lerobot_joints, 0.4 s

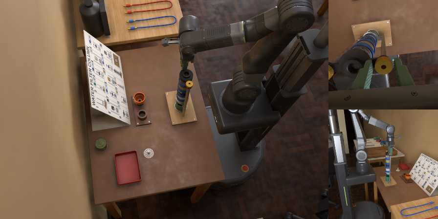R joints 14 2 111 0 67 168, 310 -132 341, 0 0 -100, -5 -100 0, 39. Torso joints 458. Base. Camera 579 608 1499, -11 -42 -90, -98 19 3
{"j1.pos": 14.4, "j2.pos": 1.6, "j3.pos": 111.0, "j4.pos": -0.2, "j5.pos": 67.3, "j6.pos": 168.4, "grip.pos": 35, "t1.pos": 457.7, "forward.pos": 0.0, "left.pos": 0.0, "turn_left.pos": 0.0}

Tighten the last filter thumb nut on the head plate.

{"j1.pos": 14.5, "j2.pos": 1.6, "j3.pos": 111.0, "j4.pos": -0.1, "j5.pos": 67.3, "j6.pos": 140.9, "grip.pos": 35, "t1.pos": 457.7, "forward.pos": -0.2, "left.pos": 0.0, "turn_left.pos": 0.0}
